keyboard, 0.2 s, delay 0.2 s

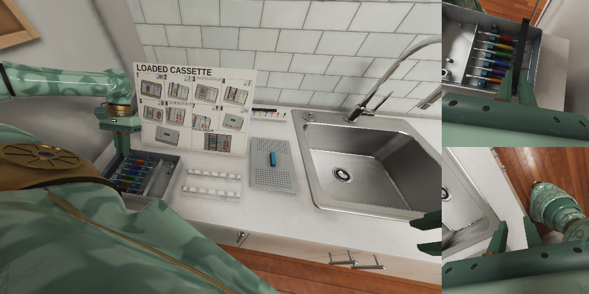R 357 296 45, 0 100 0, -41 0 -91, 30. L -329 390 305, -10 82 -57, -99 0 17, 13. Base. Head 34 50. Camera 465, 0 77 64, 100 0 0

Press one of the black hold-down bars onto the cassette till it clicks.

L> f5 x12
